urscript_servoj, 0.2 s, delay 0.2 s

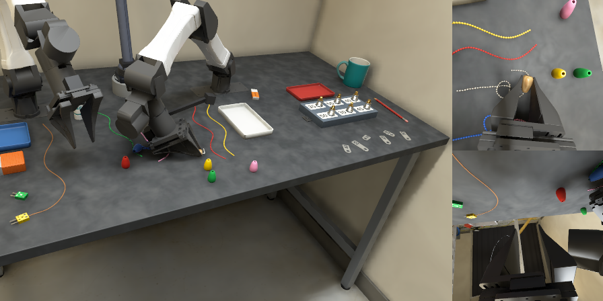R joints 16 -18 136 16 90 0, 371 -207 90, 68 21 -70, -29 96 1, 40. L joints 51 50 68 77 117 -60, 392 65 18, 21 46 -86, 91 -41 0, 19. Camera 1101 -306 582, -69 44 -57, 46 88 12
servoj([0.2877, -0.3204, 2.3818, 0.2865, 1.5630, 0.0018]) # right
rq_move(119) # right
servoj([0.8923, 0.8681, 1.1922, 1.3406, 2.0429, -1.0437]) # left
rq_move(191) # left

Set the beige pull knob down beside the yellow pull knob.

servoj([0.8926, 0.8755, 1.1906, 1.3413, 2.0461, -1.0437]) # left
rq_move(116) # left
